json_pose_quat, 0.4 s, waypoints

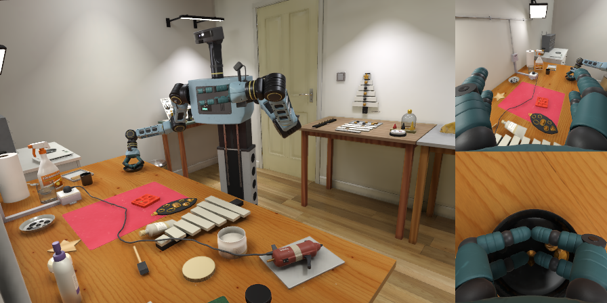R 195 -558 9, 42 31 -85, 58 -81 0, 0, tips 19 -8 109, 19 8 109, -19 11 109, -19 -11 109. L 528 228 481, 13 -99 -7, -99 -12 -3, 112, tips 19 66 131, 19 -66 131, -19 -66 131, -19 66 131. Base. Camera 1343 714 568, -84 -45 -29, -45 89 -7
{"right": {"position": [0.195, -0.558, 0.009], "rotation": [0.084, -0.917, -0.294, -0.258], "gripper": 0.000, "thumb": [0.019, -0.008, 0.109], "index": [0.019, 0.008, 0.109], "middle": [-0.019, 0.011, 0.109], "ring": [-0.019, -0.011, 0.109]}, "left": {"position": [0.528, 0.228, 0.481], "rotation": [0.444, 0.542, -0.490, 0.518], "gripper": 0.112, "thumb": [0.019, 0.066, 0.131], "index": [0.019, -0.066, 0.131], "middle": [-0.019, -0.066, 0.131], "ring": [-0.019, 0.066, 0.131]}, "base": [0.000, 0.000, 0.000]}

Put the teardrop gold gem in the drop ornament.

{"right": {"position": [0.196, -0.558, 0.020], "rotation": [0.086, -0.917, -0.292, -0.259], "thumb": [0.019, -0.008, 0.108], "index": [0.019, 0.006, 0.107], "middle": [-0.019, 0.009, 0.108], "ring": [-0.019, -0.009, 0.107]}, "left": {"position": [0.529, 0.227, 0.481]}}
